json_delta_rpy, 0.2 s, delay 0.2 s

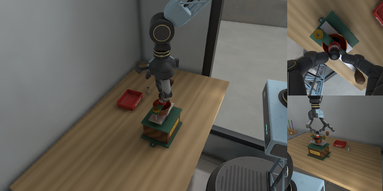R 574 125 223, 0 0 -100, 57 -82 0, 27, tips 0 -26 158, 30 124 157, 0 24 160, -30 125 156. Camera 366 763 767, 32 -70 -63, -93 -37 -6

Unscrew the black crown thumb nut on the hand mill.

{"arm": {"position": {"x": 0.0, "y": 0.1, "z": -0.3}, "rotation": {"roll": 0.0, "pitch": 0.1, "yaw": 0.4}, "grip": 0.11, "thumb": {"thumb_x": 0.0, "thumb_y": 5.8, "thumb_z": -0.2}, "middle": {"middle_x": 0.0, "middle_y": -4.8, "middle_z": -0.1}}}
